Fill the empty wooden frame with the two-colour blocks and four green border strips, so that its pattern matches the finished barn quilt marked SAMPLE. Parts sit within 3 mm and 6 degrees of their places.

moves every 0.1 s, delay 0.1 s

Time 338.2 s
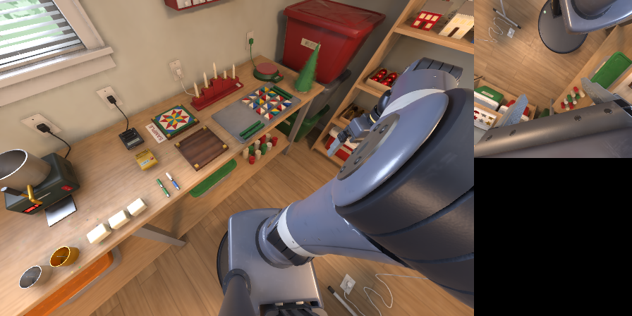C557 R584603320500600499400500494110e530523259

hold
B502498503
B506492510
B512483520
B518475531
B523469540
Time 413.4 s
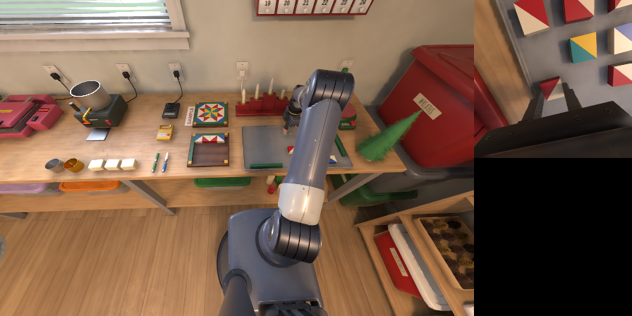C557 R567668404499600500511500401039e552560336

R498485498
R486478496
R472475493
R456480490
R445489487
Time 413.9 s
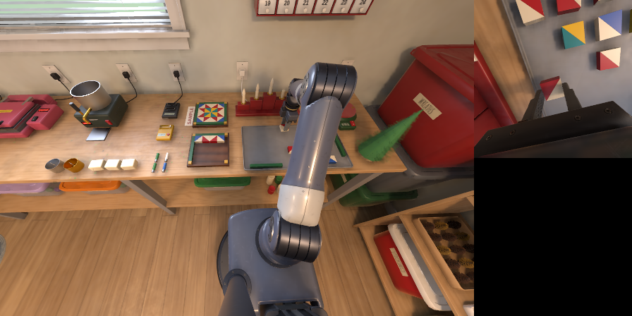C557 R552658400500600500511500401039e545552331

R439496485
R440498485500501500500
R440499486500501501500
R440499486
R439500486500501501500
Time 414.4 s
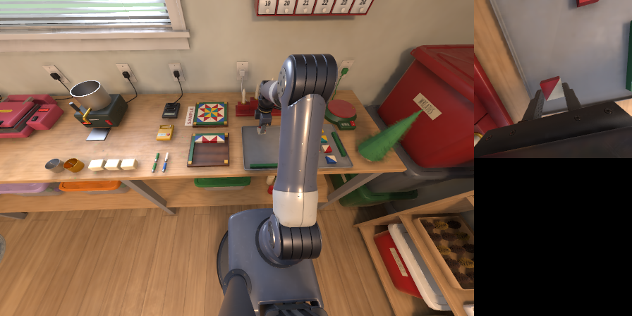C557 R522657393500600500510500400039e529547326

R439500485
R439499485
R440499486500501501500
R440499486
R440499485
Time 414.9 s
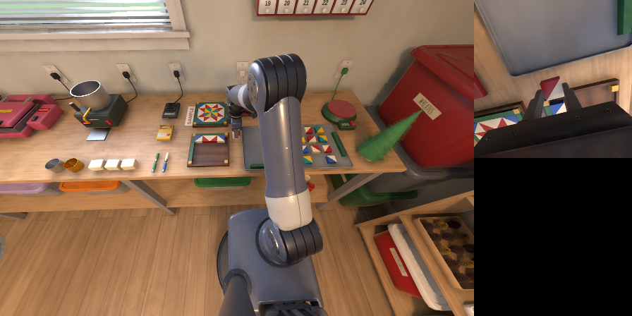C557 R489657385500600500508500400039e513547322

R439499485499501501500
R440499486
R442500486
R446502487
R455505489
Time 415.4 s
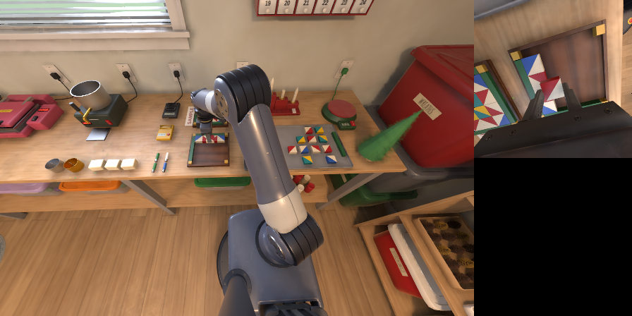C557 R456658377500600500507500400039e497552319

R468506492500501501500
R481506495
R491506497
R497504499
R500502499
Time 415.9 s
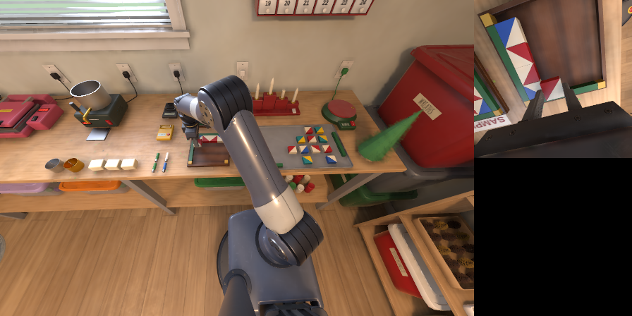C557 R446661375499600499506499400039e491556320

hold
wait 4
R502499500
hold
hold
hold
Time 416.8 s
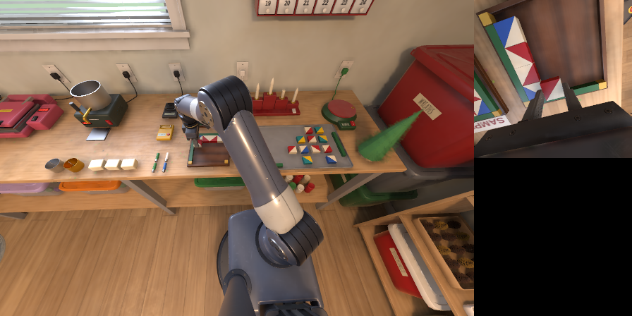C557 R446662375499600499506500400039e492556320

R501499500501501500500
R501500500
R501501500500501500500
R501502500
R501504500
R501506499
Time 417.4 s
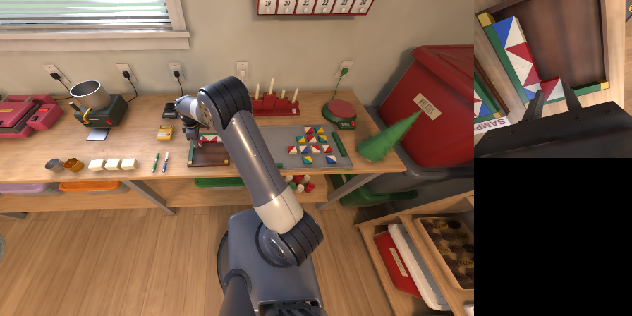C557 R446663376499600500505500400039e491557320

R501507499
R501506499
R501504499
hold
R500500500
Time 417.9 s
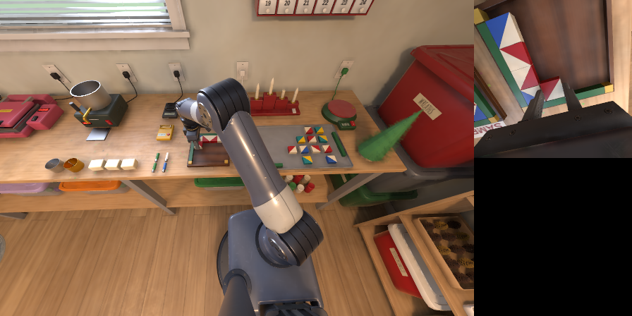C557 R447666375499600500505500400039e490558321

hold
R501499499
hold
hold
R499499501
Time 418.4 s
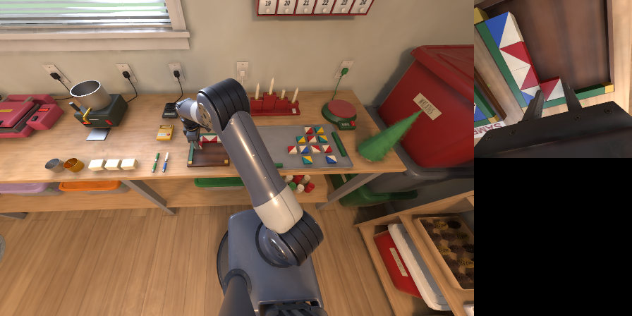C557 R446666376499600500505500400039e490558321

R498499502
hold
R500499499500500500510
R500499499500500500509
hold
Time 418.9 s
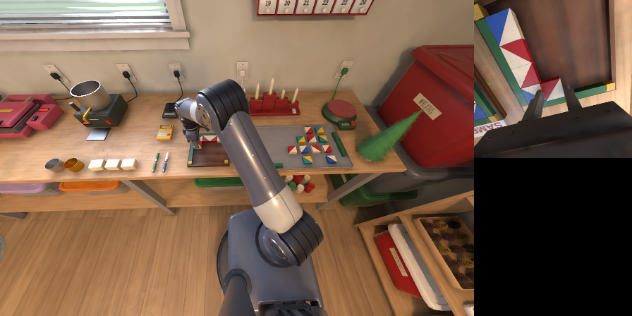C557 R445666376499600500505500400048e490559321

hold
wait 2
R504492499
R509485500
R525482501
R542484502
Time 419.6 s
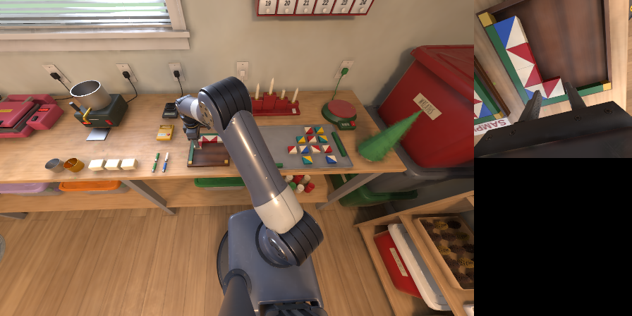C557 R451661377499600500505500400048e494555320

R556488503
R563494504
R567498504
R567499504
R568499504
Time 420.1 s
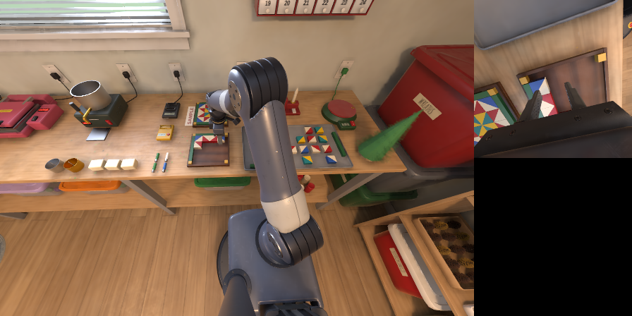C557 R484658379499600500505500400048e511545320

R568499505
R568500505501500499500
R567500504
R567499504500500499500
R567499504
